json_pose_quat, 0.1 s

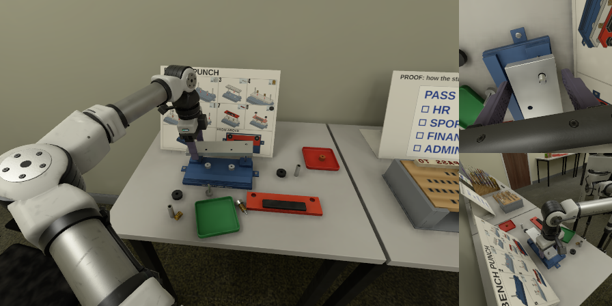R 781 151 87, 1 -10 -100, 100 -2 1, 72. Base. Head 5 40. Camera 255 7 515, 76 6 -64, 8 -100 0
{"arm": {"position": [0.781, 0.151, 0.087], "rotation": [0.038, 0.714, 0.699, -0.031], "gripper": 0.072}, "base": [0.000, 0.000, 0.000], "head": [0.080, 0.699]}

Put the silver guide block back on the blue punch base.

{"arm": {"gripper": 0.040}, "head": [0.079, 0.699]}
